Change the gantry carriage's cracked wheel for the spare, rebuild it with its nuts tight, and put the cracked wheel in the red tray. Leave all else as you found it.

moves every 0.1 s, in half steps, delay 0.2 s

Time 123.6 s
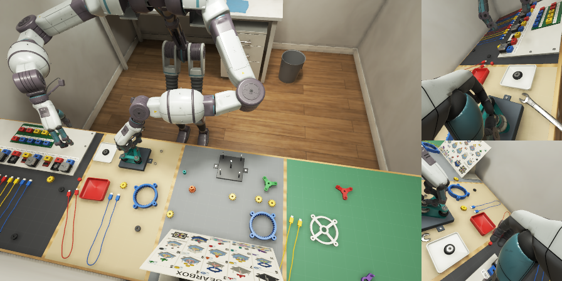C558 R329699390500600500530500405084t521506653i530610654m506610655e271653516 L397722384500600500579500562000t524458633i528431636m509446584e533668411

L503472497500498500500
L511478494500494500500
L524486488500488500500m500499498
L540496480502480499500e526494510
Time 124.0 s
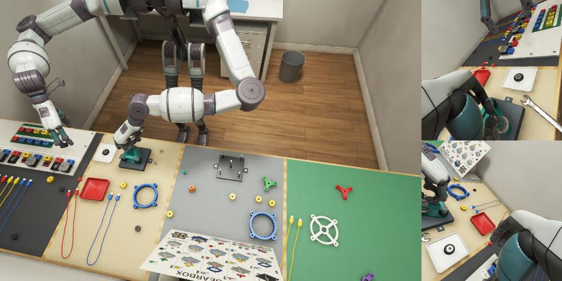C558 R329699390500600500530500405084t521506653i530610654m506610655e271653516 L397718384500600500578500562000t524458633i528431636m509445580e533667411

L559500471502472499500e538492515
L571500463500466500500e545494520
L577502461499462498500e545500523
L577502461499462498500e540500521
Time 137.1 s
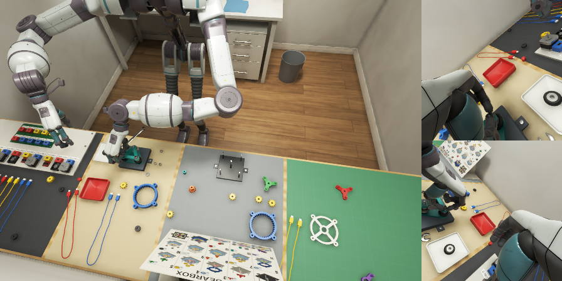C558 R329699390500600500530500405084t521506653i530610654m506610655e271653516 L386725373501600500537500593004t524461633i527427636m509446589e511674408

Li501508496m500500496
hold
Lm500500496
hold
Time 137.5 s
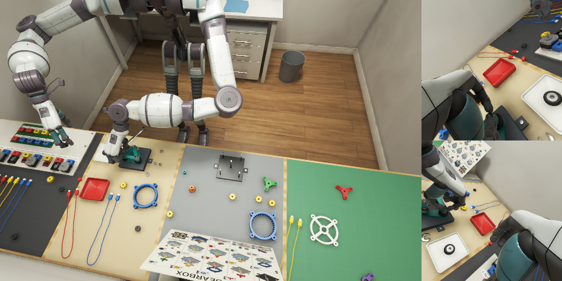C558 R329699390500600500530500405084t521506653i530610654m506610655e271653516 L386725373501600500537500593004t524461633i527427636m509446585e511674408

L500496500m500499497
L500488500
L500480500e501486494
L500476500m500499499e501484492
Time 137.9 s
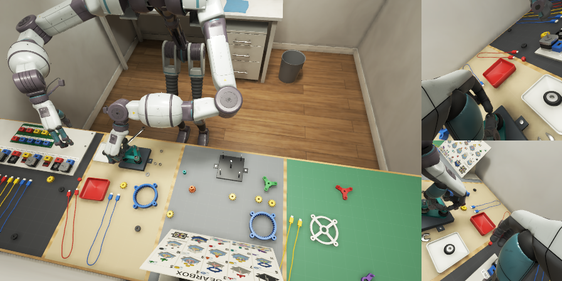C558 R329699390500600500530500405084t521506653i530610654m506610655e271653516 L386725373502600500537499593004t524461633i527427636m509445580e511674408

L502474499e502484493
L504474499
L513474494500502500500
L529486492501506502500
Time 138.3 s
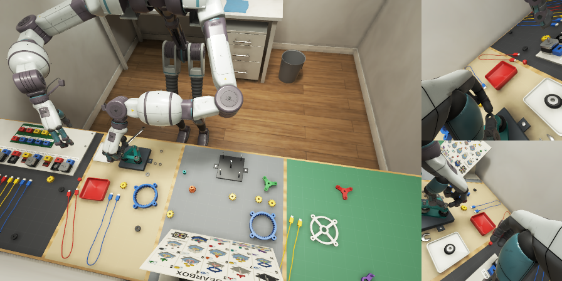C558 R329699390500600500530500405084t521506653i530610654m506610655e271653516 L386720373501600500537500593005t524461634i527427636m509444579e511672406

L555494482501512502500
L579498474500518500500e589478515
L597500468500522500500e606470522
L606500466501524502500e612468530
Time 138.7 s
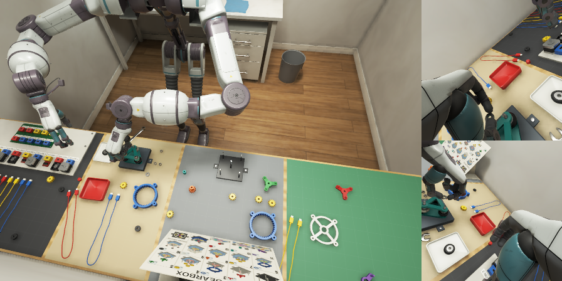C558 R329699390500600500530500405084t521506653i530610654m506610655e271653516 L392717371501600500541500591005t524461634i527427636m509444579e518669407

L606500466501522502500e609468536
L601506469501522502500e597470537
L587518471501520502500e580478535
L571540476501516502500e559492532
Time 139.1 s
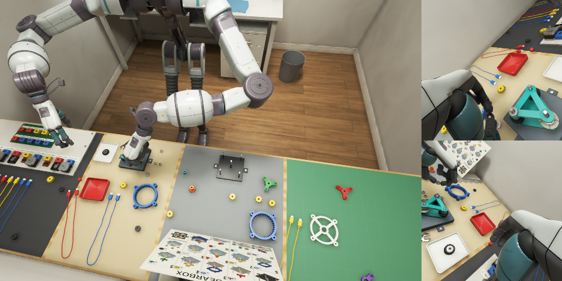C558 R329699390500600500530500405084t521506653i530610654m506610655e271653516 L415717364501600500556500583005t524461634i527427636m509444579e540663412

L549564484500510500500e534510526
L525582493e511526520
L507582499
L498572501
